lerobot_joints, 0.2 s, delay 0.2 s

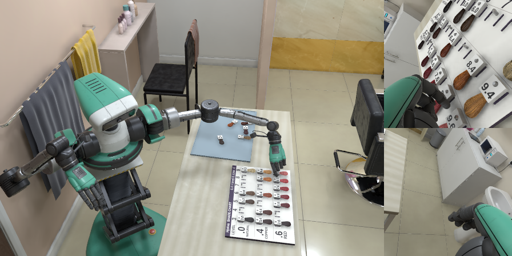R joints 123 55 -62 99 -86 97 -155, 502 -205 1171, 1 1 -100, 92 38 1, 96, tips 15 -12 123, 21 106 124, 4 106 125, -13 107 122, -28 104 102. L joints 111 85 -99 51 125 -66 -83, 497 679 873, 16 20 -97, -80 60 -1, 30, tips 15 -16 124, 15 -78 126, 7 -44 67, -10 -40 59, -22 -40 53. Torso joints 160. Base. Camera 1506 -323 2191, -70 37 -61, 48 88 -2
{"right_j1.pos": 123.2, "right_j2.pos": 55.3, "right_j3.pos": -62.0, "right_j4.pos": 99.5, "right_j5.pos": -86.3, "right_j6.pos": 96.8, "right_j7.pos": -155.0, "right_grip.pos": 100, "right_thumb_x.pos": 15.0, "right_thumb_y.pos": -12.0, "right_thumb_z.pos": 123.1, "right_index_x.pos": 21.1, "right_index_y.pos": 105.6, "right_index_z.pos": 124.2, "right_middle_x.pos": 4.0, "right_middle_y.pos": 106.3, "right_middle_z.pos": 125.3, "right_ring_x.pos": -12.5, "right_ring_y.pos": 106.7, "right_ring_z.pos": 121.6, "right_little_x.pos": -28.1, "right_little_y.pos": 104.4, "right_little_z.pos": 102.2, "left_j1.pos": 110.7, "left_j2.pos": 84.6, "left_j3.pos": -99.1, "left_j4.pos": 51.3, "left_j5.pos": 125.3, "left_j6.pos": -65.8, "left_j7.pos": -83.1, "left_grip.pos": 31, "left_thumb_x.pos": 15.1, "left_thumb_y.pos": -16.4, "left_thumb_z.pos": 124.4, "left_index_x.pos": 14.9, "left_index_y.pos": -77.6, "left_index_z.pos": 125.7, "left_middle_x.pos": 6.6, "left_middle_y.pos": -44.4, "left_middle_z.pos": 67.1, "left_ring_x.pos": -10.0, "left_ring_y.pos": -40.1, "left_ring_z.pos": 58.9, "left_little_x.pos": -22.0, "left_little_y.pos": -40.2, "left_little_z.pos": 52.6, "t1.pos": 160.1, "forward.pos": 0.0, "left.pos": 0.0, "turn_left.pos": 0.0}

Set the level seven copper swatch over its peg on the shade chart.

{"right_j1.pos": 123.2, "right_j2.pos": 55.4, "right_j3.pos": -61.9, "right_j4.pos": 99.5, "right_j5.pos": -86.3, "right_j6.pos": 96.8, "right_j7.pos": -154.9, "right_grip.pos": 100, "right_thumb_x.pos": 14.9, "right_thumb_y.pos": -12.0, "right_thumb_z.pos": 123.1, "right_index_x.pos": 21.1, "right_index_y.pos": 105.6, "right_index_z.pos": 124.2, "right_middle_x.pos": 3.9, "right_middle_y.pos": 106.3, "right_middle_z.pos": 125.3, "right_ring_x.pos": -12.6, "right_ring_y.pos": 106.7, "right_ring_z.pos": 121.6, "right_little_x.pos": -28.2, "right_little_y.pos": 104.3, "right_little_z.pos": 102.2, "left_j1.pos": 114.6, "left_j2.pos": 92.0, "left_j3.pos": -94.8, "left_j4.pos": 59.1, "left_j5.pos": 117.3, "left_j6.pos": -70.4, "left_j7.pos": -74.0, "left_grip.pos": 31, "left_thumb_x.pos": 14.9, "left_thumb_y.pos": -16.5, "left_thumb_z.pos": 124.3, "left_index_x.pos": 14.9, "left_index_y.pos": -78.3, "left_index_z.pos": 125.6, "left_middle_x.pos": 6.6, "left_middle_y.pos": -44.4, "left_middle_z.pos": 73.1, "left_ring_x.pos": -10.0, "left_ring_y.pos": -40.2, "left_ring_z.pos": 62.9, "left_little_x.pos": -21.5, "left_little_y.pos": -39.5, "left_little_z.pos": 58.9, "t1.pos": 160.2, "forward.pos": 0.1, "left.pos": 0.0, "turn_left.pos": 0.0}
